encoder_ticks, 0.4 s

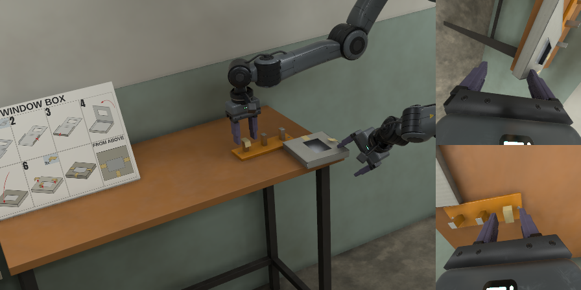R joints 31 3 3 60 28 -91 61, 592 -324 861, 0 0 -100, 100 -5 0, 47. L joints 37 23 -89 84 -19 -11 -52, 364 -106 798, 13 -74 -66, 11 -66 75, 86. Torso joints 523. Base. Camera 1454 1162 1709, -41 -79 -45, -86 50 -9
2406,2078,2078,2725,2372,1008,2743,47,2468,2306,1034,3009,1837,1925,1452,86,523,0,0,2048

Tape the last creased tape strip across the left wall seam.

2406,2078,2077,2726,2372,1008,2743,19,2469,2305,1033,3007,1834,1922,1454,86,523,0,0,2048
